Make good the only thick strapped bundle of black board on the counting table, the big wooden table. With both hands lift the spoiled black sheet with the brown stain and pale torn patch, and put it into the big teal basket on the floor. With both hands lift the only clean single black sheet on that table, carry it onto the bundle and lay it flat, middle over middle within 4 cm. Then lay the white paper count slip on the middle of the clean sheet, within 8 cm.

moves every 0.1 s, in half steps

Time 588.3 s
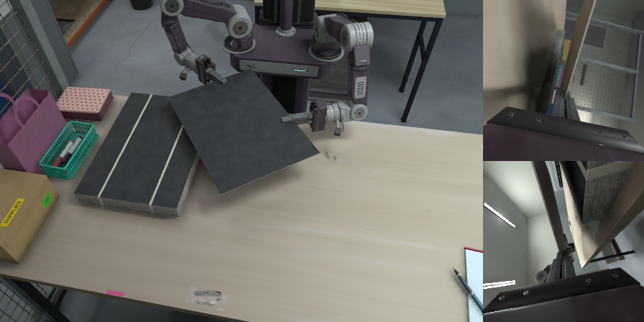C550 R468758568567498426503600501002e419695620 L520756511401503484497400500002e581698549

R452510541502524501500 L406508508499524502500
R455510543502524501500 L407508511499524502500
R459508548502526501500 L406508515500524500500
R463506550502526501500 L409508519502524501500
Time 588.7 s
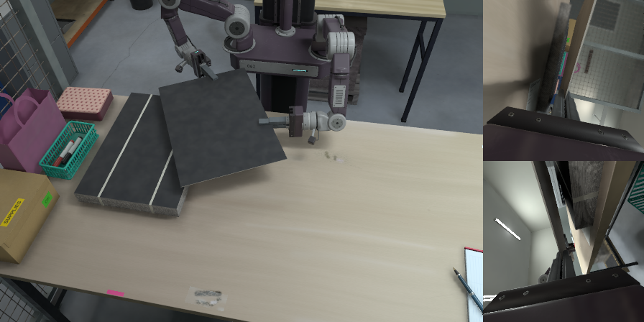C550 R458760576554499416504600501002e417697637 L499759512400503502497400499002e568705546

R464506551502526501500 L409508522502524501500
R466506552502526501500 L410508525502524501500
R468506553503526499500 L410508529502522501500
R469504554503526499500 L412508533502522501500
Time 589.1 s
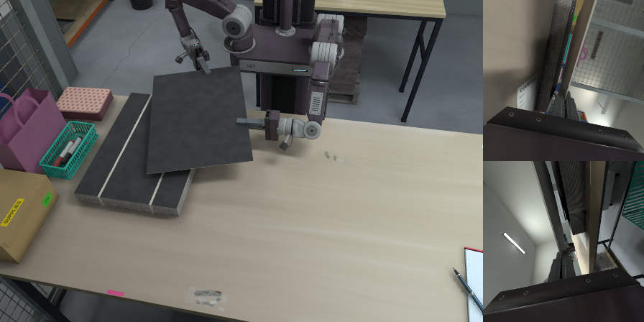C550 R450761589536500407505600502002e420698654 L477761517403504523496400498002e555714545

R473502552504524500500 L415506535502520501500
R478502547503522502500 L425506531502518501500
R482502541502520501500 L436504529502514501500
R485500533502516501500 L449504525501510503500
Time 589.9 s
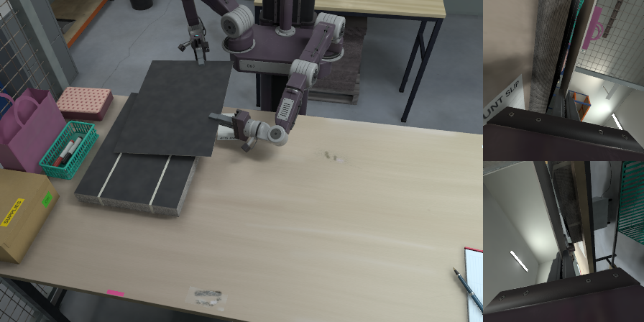C550 R442762603516502401506600503002e430697672 L454763528410504544495400497002e541734549

R500500500
hold
hold
R501498498502504501540 L499498497501496498540
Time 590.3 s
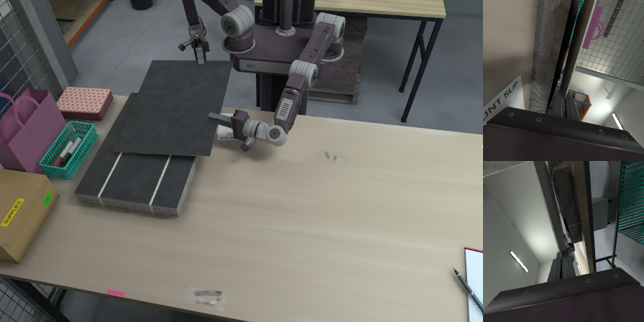C550 R442762603515502401506600503002e431697672 L453763528411504545494400497002e541735549

R501498498502504501540 L499498497501496498540
R501500498501502503540 L499500497502496501540
R501500498501502503540 L498500496501496503540
R500498500502502501540 L499498497501498503540
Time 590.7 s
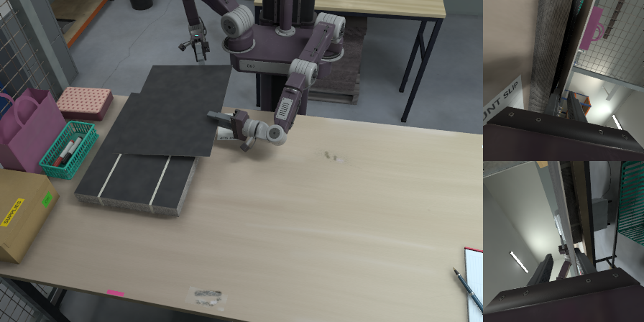C550 R442762603515502401506600503050e431697672 L453763528410504544494400497019e541733549

R502498501502502501534 L503498499500500500540
L503498499500500500540
L503498499500500500540
hold
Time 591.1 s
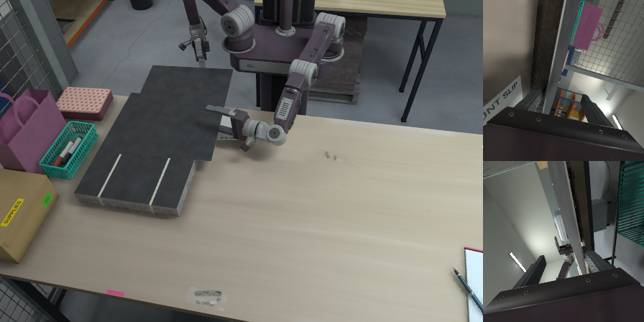C550 R442762603514503401506600504084e431696672 L453763528410504544494400497084e541734549

hold
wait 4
L503500499
L505502499
hold
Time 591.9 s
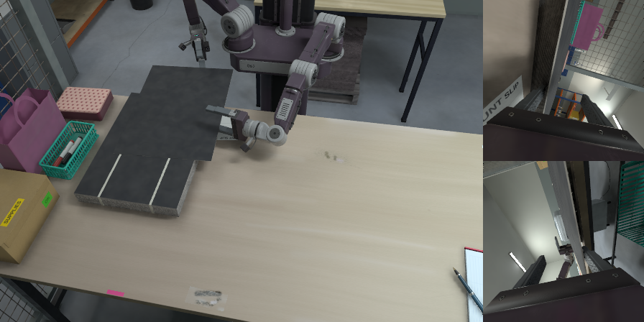C550 R442762603514503401506600504084e431696672 L453764527410504544494400497084e541734549

hold
hold
R506498525498498499500 L528498496
R509498550 L556498492498500499500
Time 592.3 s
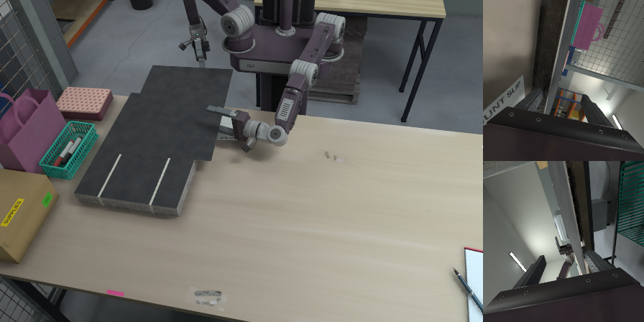C550 R442762605514502401506600503084e432697673 L455764527410504544494400497084e542733549

R509498562499498502500 L571498492
R509498557499496502500 L565498493498502499500
R506498536 L541498495499502497500
hold
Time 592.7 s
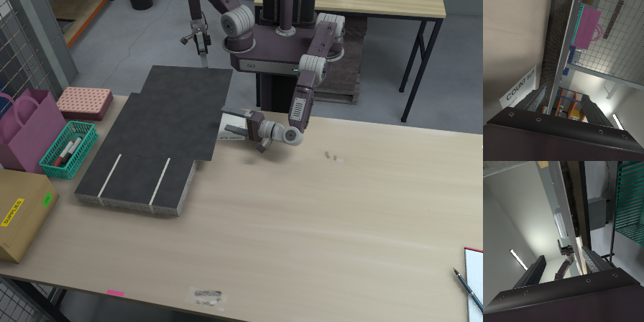C550 R444762616516502401505600503084e437697679 L468764525410506543493400498084e548726546

R500500500
L502500501
hold
R501494505501496503460 L512496500
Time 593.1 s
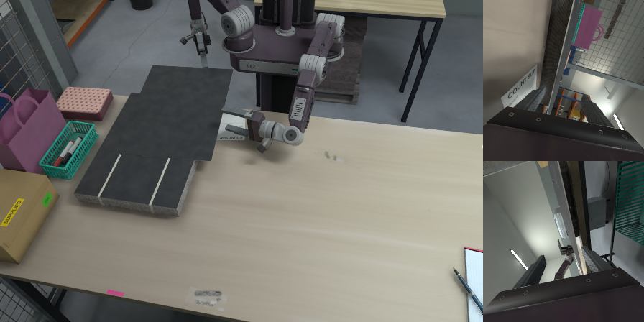C550 R443762616516502401506600503084e437697679 L468764525410506544492400498084e548726546

R497484512506490506500 L525494497
R492472509512480512500 L535488496498500499500
R484460495519470519500 L540484496
R481452477522466525500 L539480498498500499500
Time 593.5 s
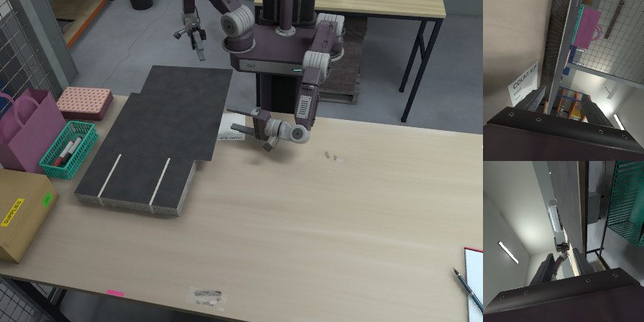C550 R441757617529512405496599511044e436688670 L474762525410507543492400498084e551721545

R481452465522466530500 L538478500499500497500
R481458458522468532500 L538478502
R478466456523470535500 L537478504
R472476454521476539500 L536482503500500500500
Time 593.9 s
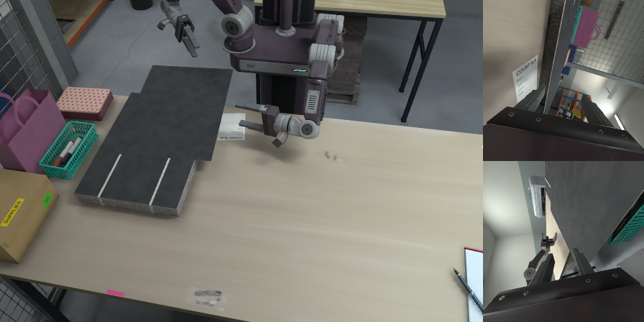C550 R437748609546537419469592524044e441672649 L482757525410508543490400499084e556714545

R463484454519480542500 L531486503
R459488452520482545500 L525492501497498501500
R458488446517484545500 L520498498
R463490438514482546500 L516502496499498502500
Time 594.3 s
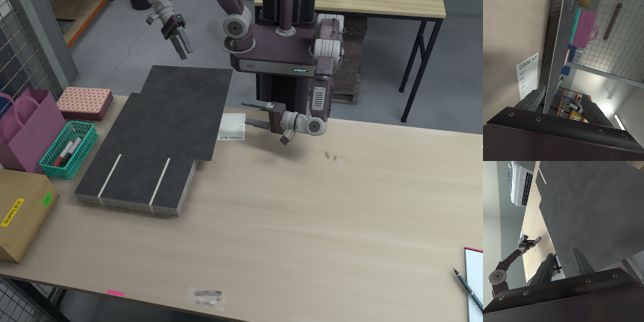C550 R429745598541561433438573529044e450664637 L487756525409509541490400500084e559710545

R472492431512478545500 L513504494500498504500
R481498427513474543500 L510504492
R487510426515474540500 L508502491499498502500
R486522428517474541500 L505502491
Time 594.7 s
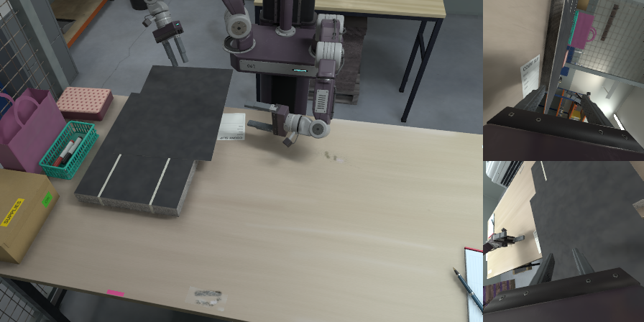C550 R425745585532577445417551523044e458661628 L489757523409507540492400500084e560712544

R482534430519476542500 L501500491499498502500
R480540429516478543500 L498500487499498502500
R478546425512478545500 L496502484500498500500
R480550429508482540500 L493504481500498500500
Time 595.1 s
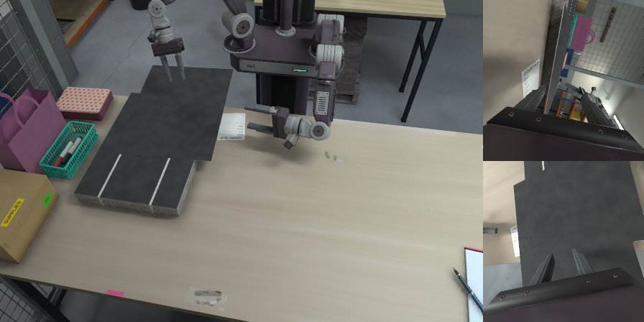C550 R420754567513592462402517508044e460661620 L488758520408507539493400500084e560715544

R485550444505486531500 L489504479
R493546465501492522500 L488504481
R498538485500496512500 L489504487
R499526497 L493502493
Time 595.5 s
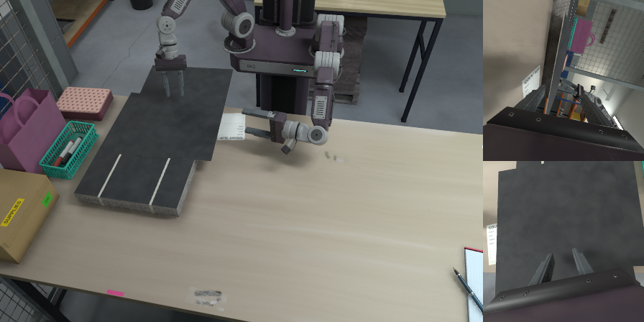C550 R419764558500594465400501501044e459663615 L486759516408507539493400500084e559721543

R499512502499500502500
L500498500500498500500
hold
hold
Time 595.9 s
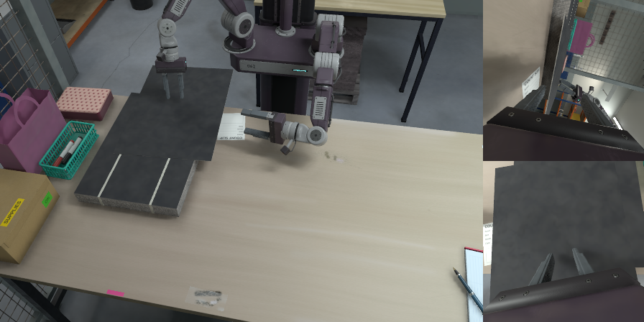C550 R418766558500593464400500501044e458663614 L485759516408507538493400500084e559721543

hold
R502504501
R502508501
R502510501
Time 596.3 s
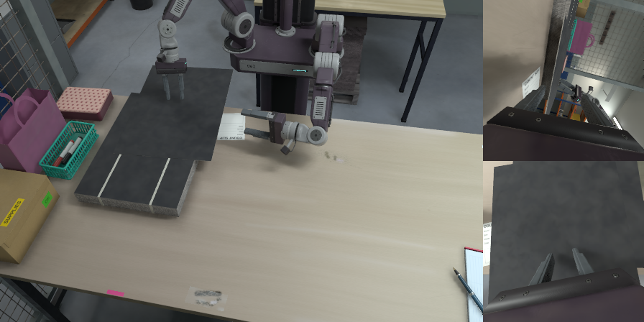C550 R418767558500593464400500501044e458663614 L485759516408507538493400500084e559721543

R501510503
R501510503
R502510501
R502510501
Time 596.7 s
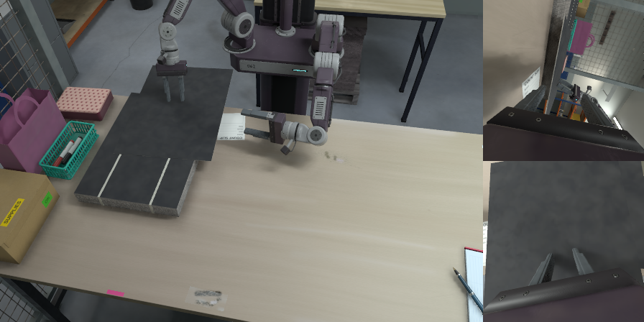C550 R418769558500593464400500501044e456664613 L485759516408507538493400500084e559721543

R502510501
R502498501
hold
hold
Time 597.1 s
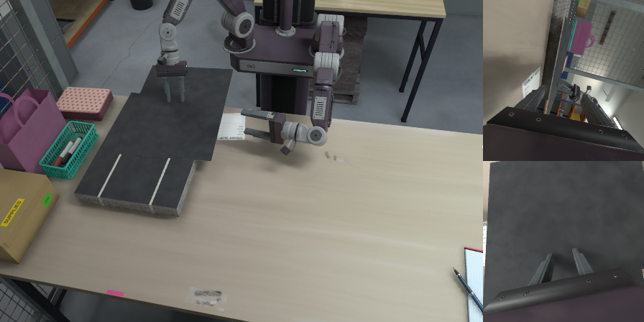C550 R418770558500593464400500501044e456664612 L485759516408507538493400500084e559721543

hold
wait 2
R501504503
R500510500
R493512484
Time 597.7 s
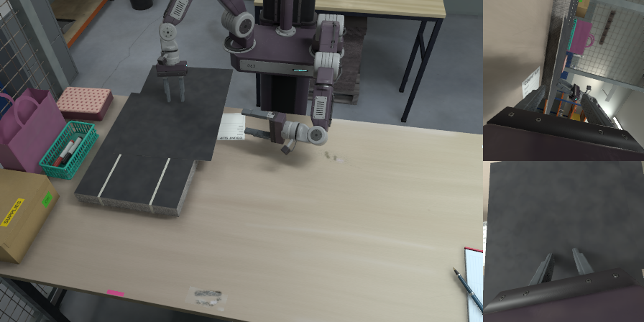C550 R418770558500593464400500501044e456664612 L486759516408507538493400500084e559721543

R484512465502502501500
R473512441
R467512428499504502500
R465512423
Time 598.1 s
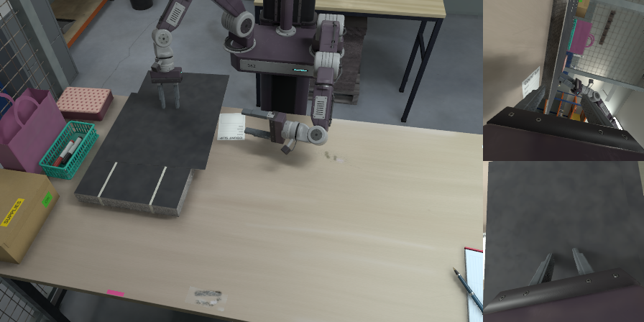C550 R413770547499594465400500503044e452668606 L486759516408507538493400500084e559721543

R464512421497504501500
R464512421497504501500
R464512421499504502500
R465512420499504502500
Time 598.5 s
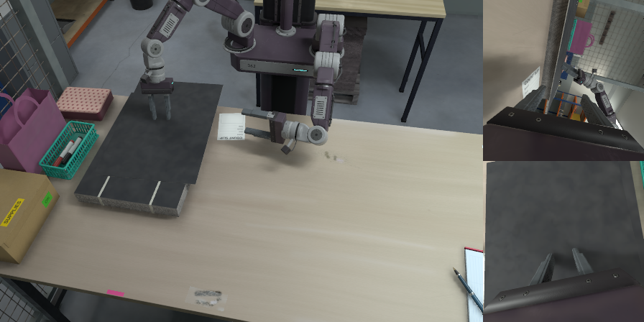C550 R407770534499594466400501505043e447676597 L486759516408507538493400500084e559721543

R466512421
R465512423496504502500
R464512424
R470512435497504501500
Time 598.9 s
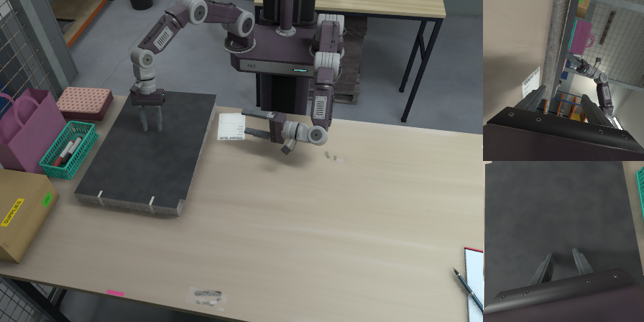C550 R400770516498594466400500507044e442689587 L486759516408507538493400500084e559721543

R476512448
R487512468
hold
hold
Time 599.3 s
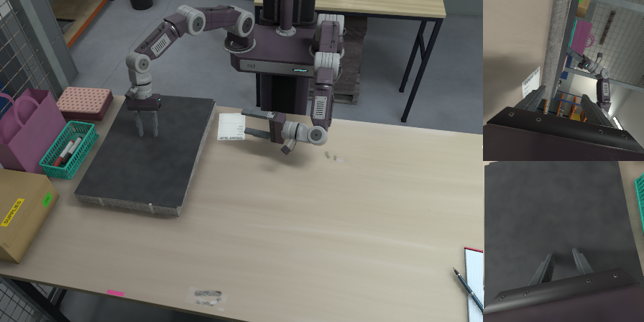C550 R398770512498594465400500508043e440697583 L486759516408507538493400500084e559721543

hold
hold
R499488495
R503464495499498502500
R526448495501486503500 L503498499
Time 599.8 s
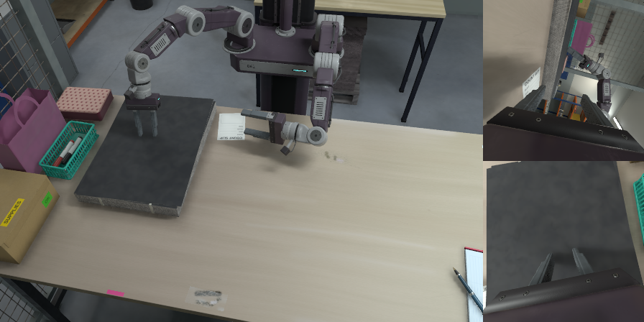C550 R397767510498594465400500507044e440696583 L485759515408507538493400500084e559721543

R553450497503470502500 L506494501
R575474497505458503500 L507494500
R586498494505450503500 L505496499500498500500
R591510497506448501500 L505498499
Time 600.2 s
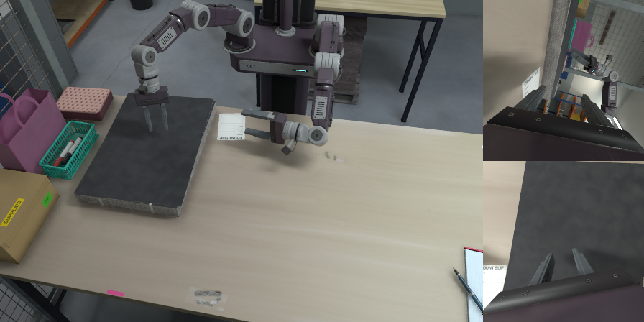C550 R411761510505595468402498479044e445691583 L486759515408507538493400500084e560721543

R593510501506446501500 L505498499
R596508505505446503500 L505498499
R595504506505446503500 L505498499
R595500509505448503500 L505496499499498502500
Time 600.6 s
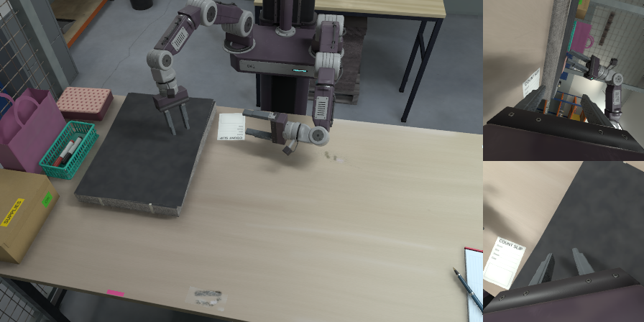C550 R431763510513596476418497443044e453687581 L487758514407507537493400500084e560721543

R593500512505448503500 L505496499
R591500516503446502500 L505496499
R591504520503446502500 L505498499
R590508525503446502500 L504498500
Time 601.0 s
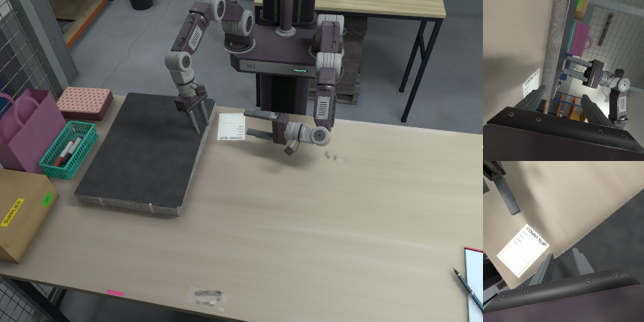C550 R448764513518597484442497419044e461682581 L488758513407506536493400500084e561721543

R588512528503446502500 L504498500500498500500
R586524532503448502500 L504496500
R581534533503450502500 L504496500
R560544528504460500500 L504498500
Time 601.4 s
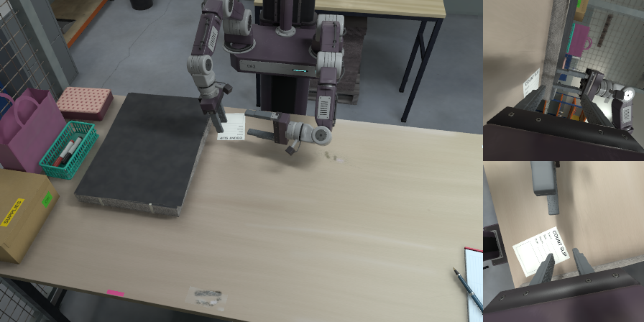C550 R468769519520598494482498402044e469680581 L489758513407506536493400500084e561720543

R541550521503472499500 L503498499
R522546514500484500500
R509532508500494500500 L502498501
R502516504
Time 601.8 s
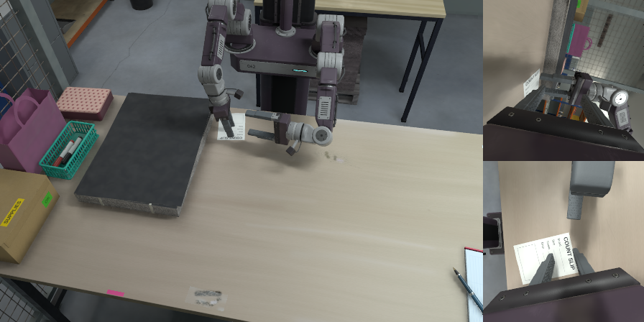C550 R474778522520598498496499400044e471682579 L489758513407506536493400500084e562721543

hold
hold
R499498502
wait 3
R501498503 L500498504
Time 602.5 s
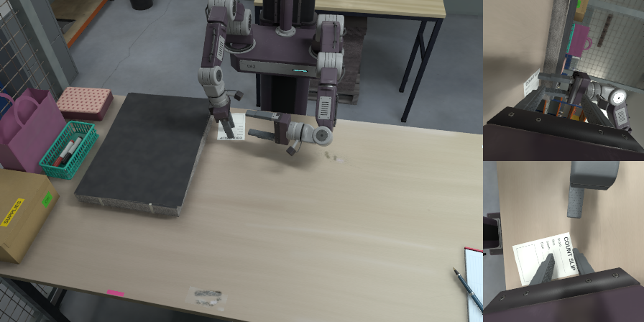C550 R474779522520598499495500400044e471682578 L489758513407506536493400500084e562721543

hold
L500498504
R499498502
hold
hold
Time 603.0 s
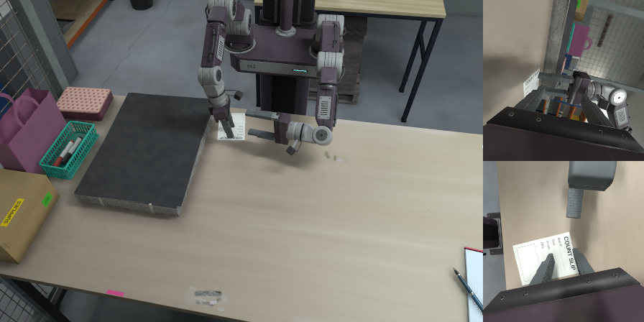C550 R473779523520598499495500400044e471682579 L489758513407506536493400500084e562720543

R500502504500500500492
R500504507
R499506509
R499508509
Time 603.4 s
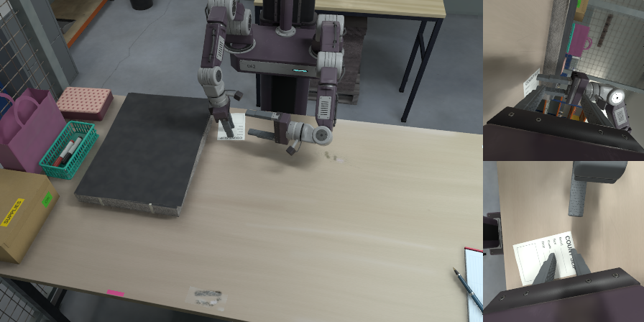C550 R473781524520598499495500400036e470682579 L489758513407506536493400500084e562720543

R500508507
R500510504
R499510502
R500510500
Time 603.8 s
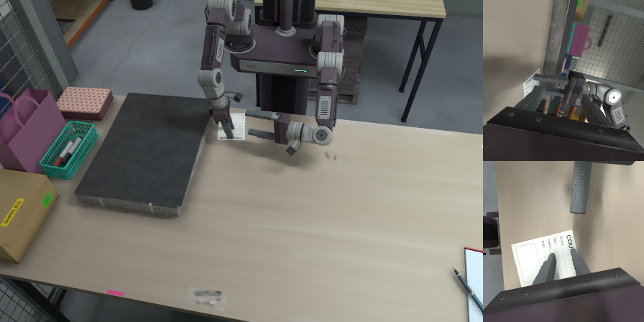C550 R473783524520598499495500400036e470682578 L489758513407506536493400500084e562720543

R502510501
R502498501
hold
hold
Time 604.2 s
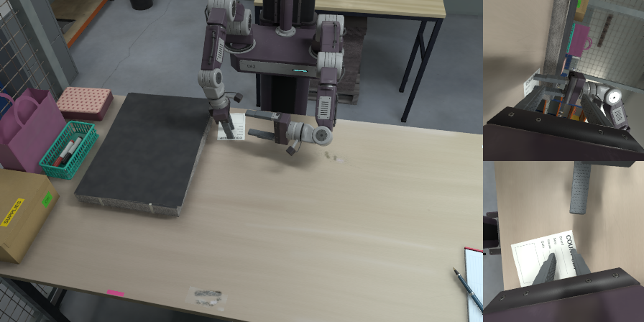C550 R473783524520598499495500400036e470683578 L489758513407506536493400500084e562721543

R501498503
hold
hold
R500502500
R500504500
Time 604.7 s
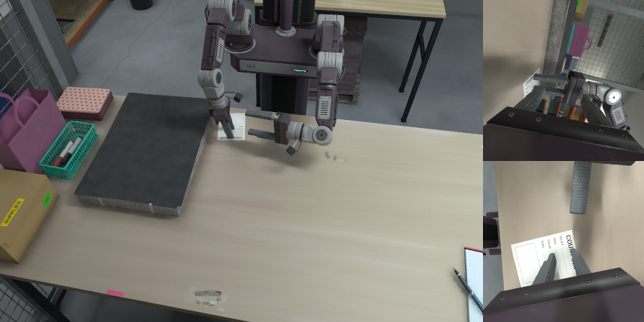C550 R473783524520598499495500400036e470683578 L489758513407506536493400500084e562720543

hold
hold
R501504503500500500493
hold
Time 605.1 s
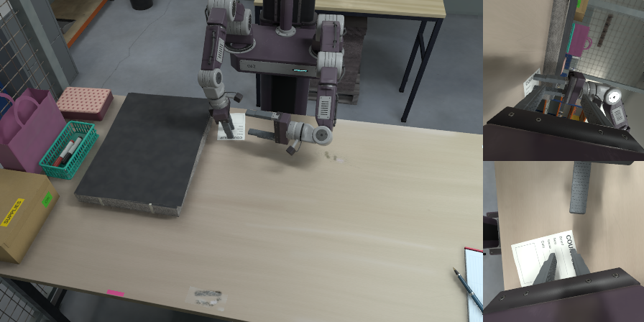C550 R473783524520598499495500400029e470683578 L489758513407506536493400500084e562721543

hold
R500504500498500499493
hold
R500504500500500500493
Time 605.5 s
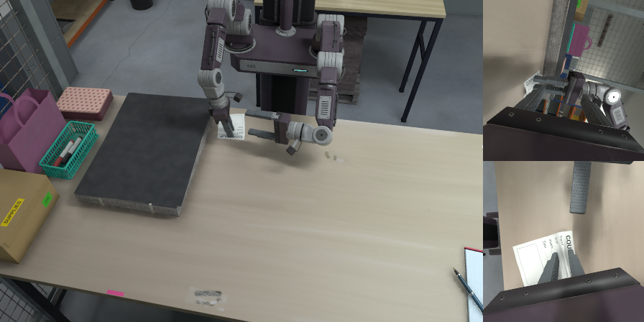C550 R473783524521598499495500400016e470683578 L489758513407506536493400500084e562721543

hold
R502504501500500500494
hold
R501504503498498499496
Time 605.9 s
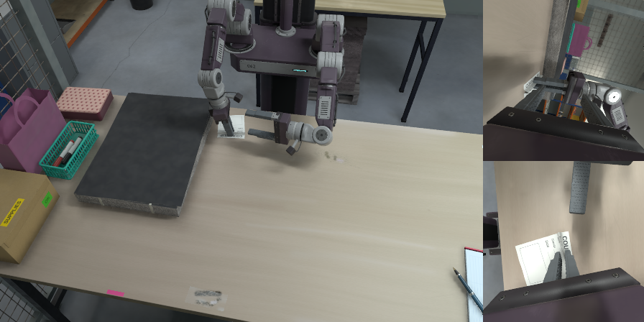C550 R473783524520598499495500400004e470683578 L489758513407506536493400500084e562721543

hold
R501504503500500500497
hold
hold
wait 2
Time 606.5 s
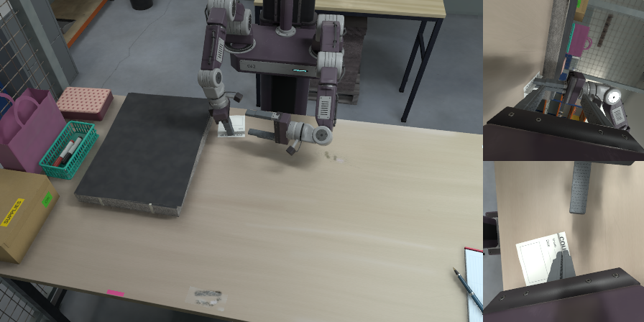C550 R473783524520598498496499400002e470683578 L489758513407506536493400500084e562720543

R501484503500500500504
R501462503
R501432503
R499416502500502500500
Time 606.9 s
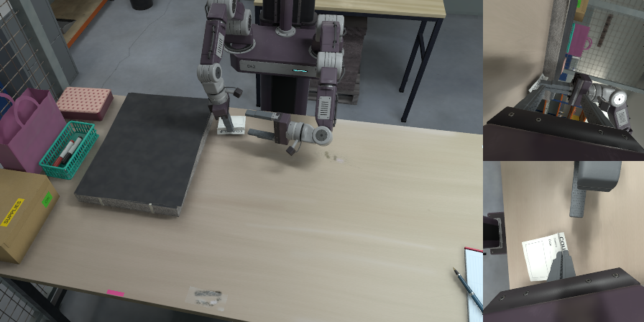C550 R473775524520598498496499400002e471679581 L489758513407506536493400500084e562720543

R484428495498516499500
R468450487495532497500
R457470483494542494500
R451480480491546495500
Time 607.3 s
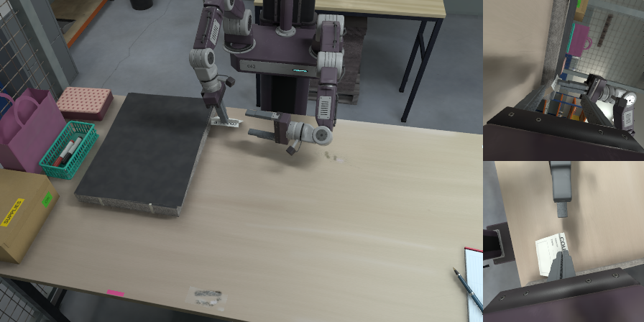C550 R467764521522597491476497403002e469676585 L489758513407506536493400500084e562720543

R451484480491546495500
R451482480490546496500
R451478480490546496500
R450476479490544494500
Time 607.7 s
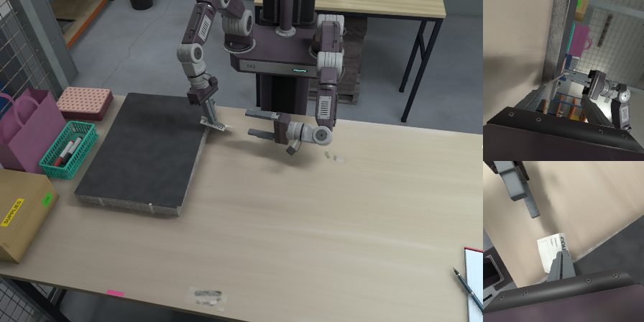C550 R457760517520596478445492417002e465674588 L489758513407506536493400500084e562720543

R448476478490544494500
R447476479490544494500
R445478483491544492500
R444482484491544492500
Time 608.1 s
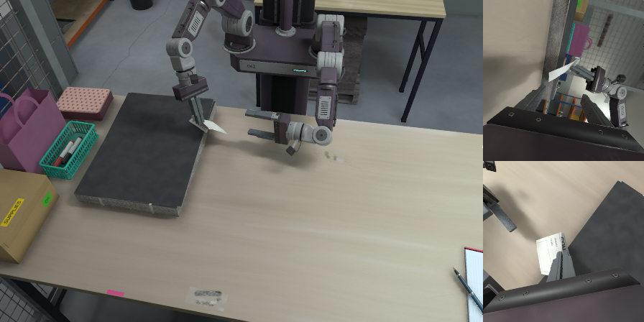C550 R446756512516593466421491439002e461674590 L489758513407506536493400500084e562720543

R444484484491546492500
R446484485491546492500
R449482488491544492500
R452480487491544492500
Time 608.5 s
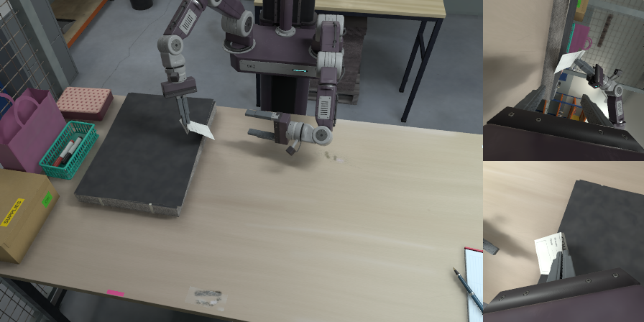C550 R434753508509589456405495469002e458674592 L489758513407506536493400500084e562720543

R447480487489544491500
R440484487489542491500
R430504492491530495500
R422528497495516497500
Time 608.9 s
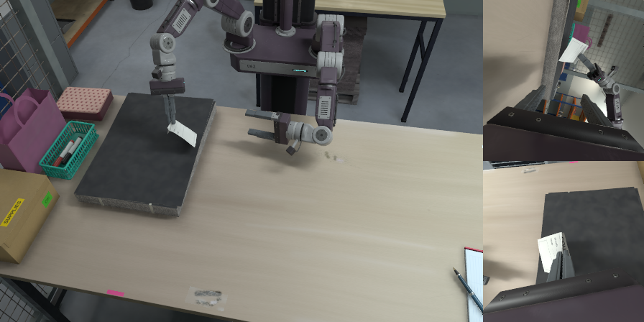C550 R421750505501586449400500497002e454676592 L489758513407506536493400500084e562720543

R422544501498508499500
R423550502
R430546504
R437540504
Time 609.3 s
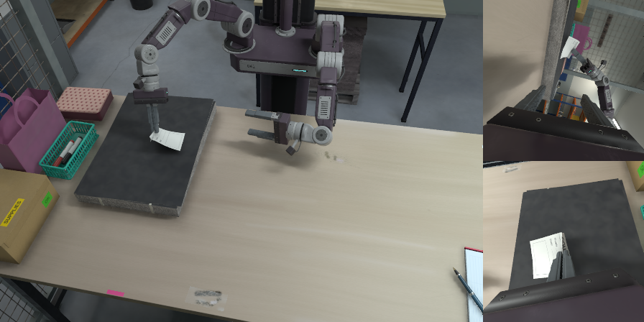C550 R405761505501586449400501500002e444686588 L489758513407507536493400500084e562720543

R444534503
R451528503
R458520503
R467512501
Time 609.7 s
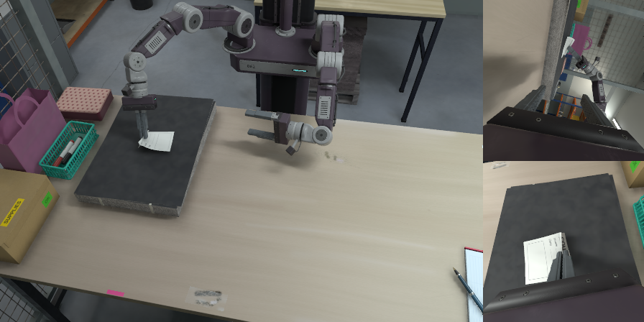C550 R395767505500586449400501500002e437696586 L489758513407507536493400500084e562720543

R480506502
hold
R502496501499500502500
hold
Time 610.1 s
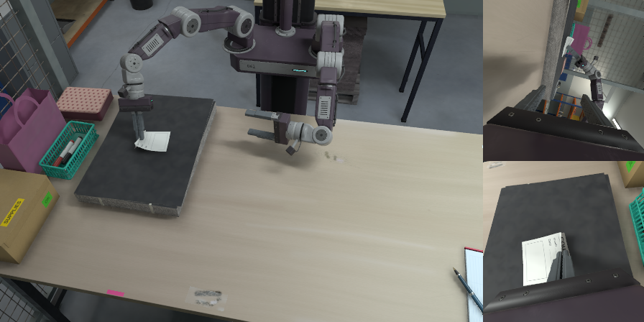C550 R391768505500586448400500501002e435699586 L489758513407507536493400500084e562720543

hold
hold
R503498502
R504498500
hold
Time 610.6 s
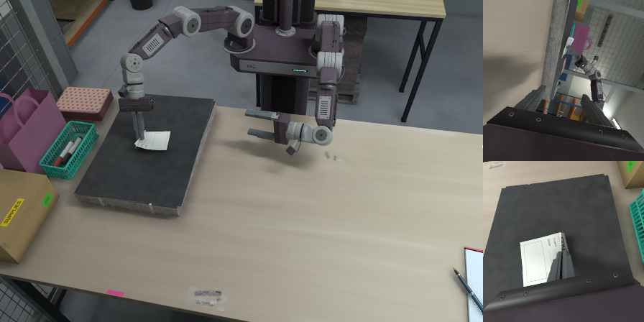C550 R391768505500585448400500500002e436699586 L489758513407506536493400500084e562720543

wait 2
R503498502500500500540
R503496502500500500540
R502496501500500500540
R502498501500500500534
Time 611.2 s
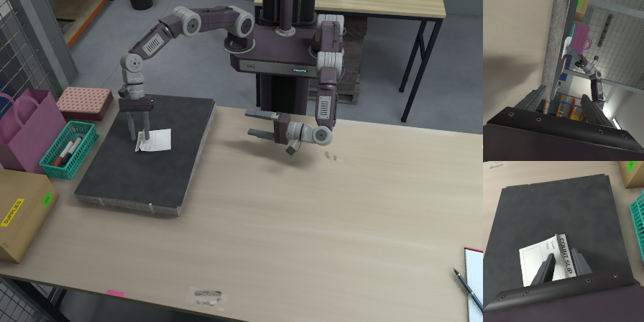C550 R391768505500586448400500500044e436699586 L489758513407506536493400500084e562720543

hold
hold
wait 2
R501484505
R502462513
